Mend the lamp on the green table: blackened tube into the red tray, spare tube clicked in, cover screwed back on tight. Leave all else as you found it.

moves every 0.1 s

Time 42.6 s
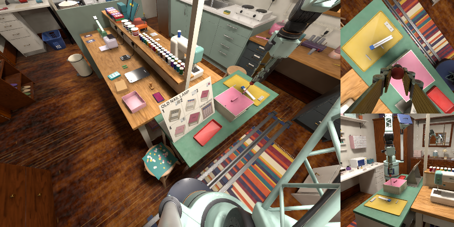C557 R645627402500600500487500401031e601480312

R499502501500456500500
R499502501500457500500
R499502501500457500500
R499502501500457501500
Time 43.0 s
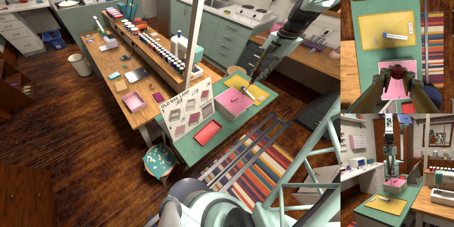C557 R644627402500600500547500412031e601481312

R499502501500457500500
R499502500500457500500
R499502500501457500500
R499502499501457501500
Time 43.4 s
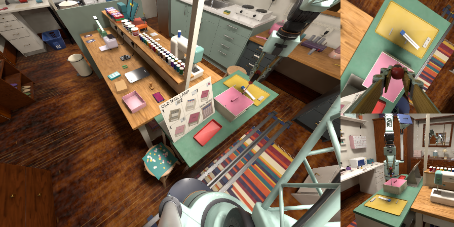C557 R644627403500600500590500456031e601480312

R499502500500457501500
R499502500500456500500
R498502500500456500500
R499502499500457500500
